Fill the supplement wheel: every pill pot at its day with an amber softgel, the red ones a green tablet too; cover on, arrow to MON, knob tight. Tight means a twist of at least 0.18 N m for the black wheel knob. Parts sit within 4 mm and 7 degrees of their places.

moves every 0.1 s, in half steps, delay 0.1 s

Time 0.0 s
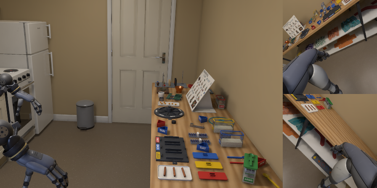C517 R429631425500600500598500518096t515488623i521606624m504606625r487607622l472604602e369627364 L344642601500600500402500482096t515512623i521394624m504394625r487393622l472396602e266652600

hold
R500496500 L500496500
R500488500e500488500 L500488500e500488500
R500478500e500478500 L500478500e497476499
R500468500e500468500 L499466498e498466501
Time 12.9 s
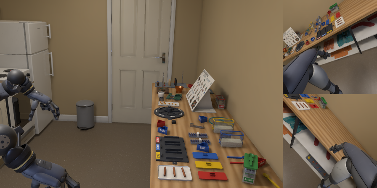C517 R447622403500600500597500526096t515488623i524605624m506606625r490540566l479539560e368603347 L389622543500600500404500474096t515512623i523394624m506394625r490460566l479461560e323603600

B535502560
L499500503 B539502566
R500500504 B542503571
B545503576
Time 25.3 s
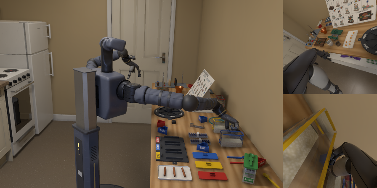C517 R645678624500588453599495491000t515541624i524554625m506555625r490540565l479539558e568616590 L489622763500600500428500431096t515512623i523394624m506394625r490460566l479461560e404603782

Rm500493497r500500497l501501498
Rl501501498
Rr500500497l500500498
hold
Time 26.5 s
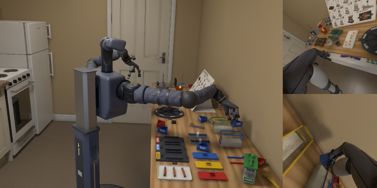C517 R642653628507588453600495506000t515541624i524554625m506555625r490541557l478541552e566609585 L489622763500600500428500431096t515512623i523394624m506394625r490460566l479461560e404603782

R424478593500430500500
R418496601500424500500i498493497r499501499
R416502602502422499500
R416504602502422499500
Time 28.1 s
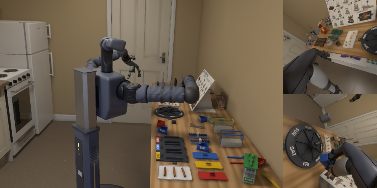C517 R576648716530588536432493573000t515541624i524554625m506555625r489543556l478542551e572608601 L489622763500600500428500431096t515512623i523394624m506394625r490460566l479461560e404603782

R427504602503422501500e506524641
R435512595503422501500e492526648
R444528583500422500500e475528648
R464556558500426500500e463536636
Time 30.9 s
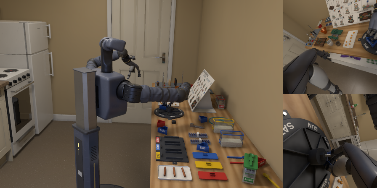C517 R556675742488590542402495482000t515541624i524554625m506554625r489543556l478542551e564626656 L488622764500600500428500431096t515512623i523394624m506394625r490460566l479461560e404603782

hold
R500500500500500500500 B500500500
hold
hold
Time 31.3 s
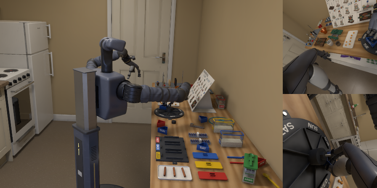C517 R556675742488590542402495482000t515541624i524554625m506554625r489543556l478542551e564626656 L488622763500600500428500431096t515512623i523394624m506394625r490460566l479461560e404603782

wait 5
Rm500493497
Rt501506498i499497499m500497498
R504500499t500499500i500501500m499500500
Rt500498500i500502500m499502500
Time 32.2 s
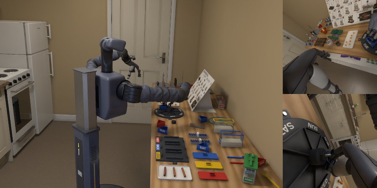C517 R556675743488590542402495482000t515541624i524554625m506554625r489543556l478542551e564626656 L488622763500600500428500431096t515512623i523394624m506394625r490460566l479461560e404603782

Rt500497500i500503500m500502500
Rt500496500i500503500m500503500
Rt500494500i500506500m500505500r500499502l500499502
Rt500495500i500506500m500505500r500499504l501498503
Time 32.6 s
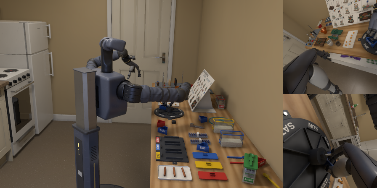C517 R557675742488590542402495482005t515538624i524557625m506558625r489543556l478542551e564626656 L488622763500600500428500431096t515512623i523394624m506394625r490460566l479461560e404603782

Rt500496500i500506500r501497505l501498506
Ri500503500m501501500r500499506l500500504
Ri500500501r500500504l500500503
Ri500499500m500499500r500501503l500500502
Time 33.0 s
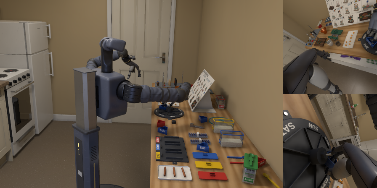C517 R557675742488590542402495482016t515532624i524564625m506563625r490540561l478540556e564626656 L489622763500600500428500431096t515512623i523394624m506394625r490460566l479461560e404603782

Rr500500502
Rr500500502l501500501
Rl501500501
Rr500500501
hold
Rl500499501
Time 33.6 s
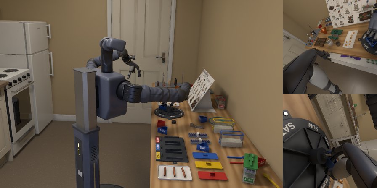C517 R557675742488590542402495482015t515532624i524563625m506562625r490540566l479540559e564626656 L489622763500600500428500431096t515512623i523394624m506394625r490460566l479461560e404603782

R499484498500502500500
R499462498
R500430496500506500500
R505402490497510499500i500499500e515452477
R518404463497526499500e531450435
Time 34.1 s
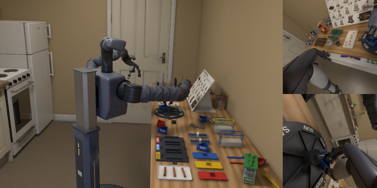C517 R557667742489590542401495484015t515532624i524563625m506562625r490540566l478539560e565622654 L489622763500600500428500431096t515512623i523394624m506394625r490460566l479461560e404603782

R535430427496546500500e543464386
R549464398494560502500e539478349
R558484386494566502500
R557498385493568505500
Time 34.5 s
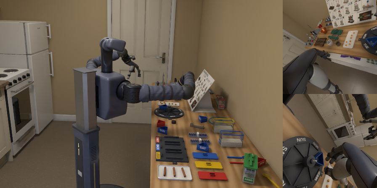C517 R564652728502591540401496515015t515532624i524562625m506562625r490540566l478539560e573614632 L488622764500600500428500431096t515512623i523394624m506394625r490460566l479461560e404603782

R557498389493568505500
R557500389493568505500e478490361
R558500388493568505500e468488369
R558500388496568506500e460494383
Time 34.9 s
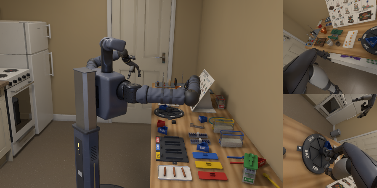C517 R577651703519593530422495562015t515532624i524562625m506562625r490540566l478539560e572612600 L489622763500600500428500431096t515512623i523394624m506394625r490460566l479461560e404603782

R558500388496566506500e454498394
R558500388496566506500e449500404
R561500389496568508500
R561500389496568508500
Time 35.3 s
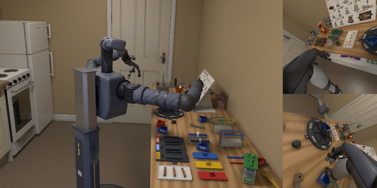C517 R590652678526595516462495592015t515532624i524562625m506562625r490540566l478539560e562611576 L489622763500600500428500431096t515512623i523394624m506394625r490460566l479461560e404603782

R560500388498568507500
R560500388500568506500
R563500389500568506500
R563498389501568508500
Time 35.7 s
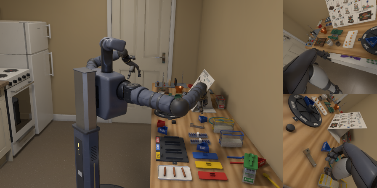C517 R604652653525597502513495599015t515532624i524562625m506562625r490540566l478539560e550613561 L489622763500600500428500431096t515512623i523394624m506394625r490460566l479461560e404603782

R563498389503568507500e465506468
R563500389502568506500e469506475
R562500387502568506500e476506481
R562498387504568505500e482504487 Le501502502
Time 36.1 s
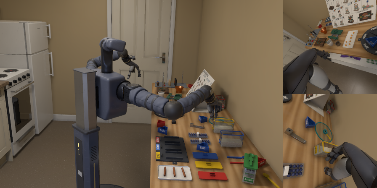C517 R617652628518598492560495580015t515532624i524562625m506562625r490540566l478539560e542614554 L488622763500600500428500431096t515512623i523394624m506394625r490460566l479461560e404604782

R562500387505568502500
R565500388505568502500
R564502386505568502500
R562500387505568502500
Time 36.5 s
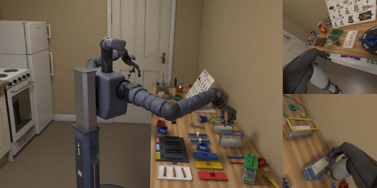C517 R630652603510599489592495539015t515532624i524562625m506562625r490540566l478539560e539614552 L488622763500600500428500431096t515512623i523394624m506394625r490460566l479461560e404604782

R562498387504568500500
R562500387506568500500
R564500386506568498500
R564500391506566498500
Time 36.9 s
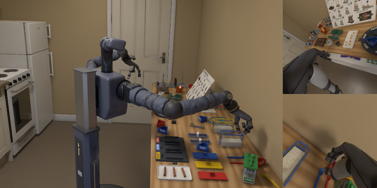C517 R643652578503600491599496489015t515532624i524562625m506562625r490540566l478539560e543613555 L488622763500600500428500431096t515512623i523394624m506394625r490460566l479461560e404604782

R559504397505566496500
R552518410503564497500
R537544435503562497500
R526564456502560495500
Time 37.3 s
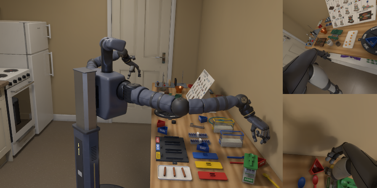C517 R656653555501600495582496442015t515532624i524562625m506562625r490540566l478539560e554612566 L489622763500600500428500431096t515512623i523394624m506394625r490460566l479461560e404604782

R517564477500550496500
R507554495500534496500
R501532504499518498500
hold
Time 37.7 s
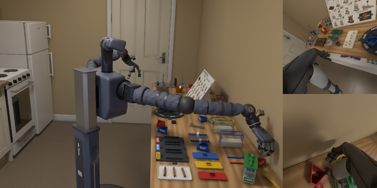C517 R659666549503600496555495417015t515532624i524562625m506562625r490540566l478539560e563615579 L489622763500600500428500431096t515512623i523394624m506394625r490460566l479461560e404604782

hold
hold
hold
hold
R501524504500496500500
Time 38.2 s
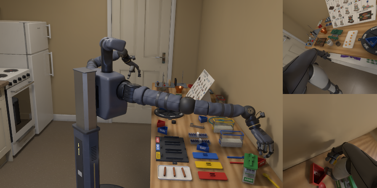C517 R659667549503600496553495415015t515532624i524562625m506562625r490540566l478539560e564616580 L489622763500600500428500431096t515512623i523394624m506394625r490460566l479461560e404604782

R500546506500492500500
R500550504
R501542502
R501524502502498499500
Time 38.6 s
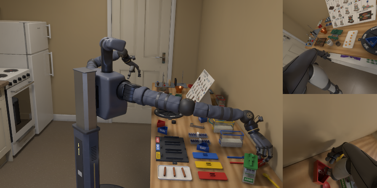C517 R659675549503600495556495417015t515532624i524562625m506562625r490540566l478539560e564619580 L489622763500600500428500431096t515512623i523394624m506394625r490460566l479461560e404604782

hold
hold
R500500500
hold
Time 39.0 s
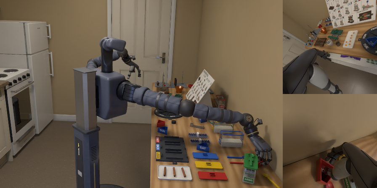C517 R660678550503600496557495418015t515532624i524562625m506562625r490540566l478539560e564620581 L489622763500600500428500431096t515512623i523394624m506394625r490460566l479461560e404604782

hold
Rt500503500i500497500m500496500
Rt500504500i500496500m500495500
Ri500496500m500495500
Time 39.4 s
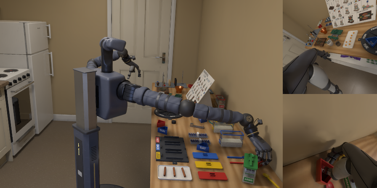C517 R660678550503600496556495418012t515533624i524560625m506560625r490540566l478539560e564620581 L489622763500600500428500431096t515512623i523394624m506394625r490460566l479461560e404604782

Rt500504500i500496500m500495500
Rt500503500i500496500m500495500
Rt500504500i500496500m500495500
Rt500504500i500495500m500496500
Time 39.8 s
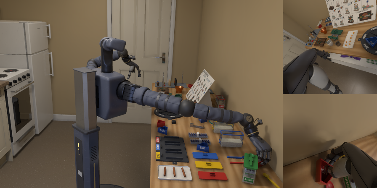C517 R660678550503600496557495418002t515537624i524555625m506554626r490540566l478539560e564620581 L489622763500600500428500431096t515512623i523394624m506394625r490460566l479461560e404604782

Rt500499500m500499499
Rt500505498i499498499m500497498l500500499
Rt501511496i498497498m500495497r500500497l501500497
Rt502516495i498496498m499494497
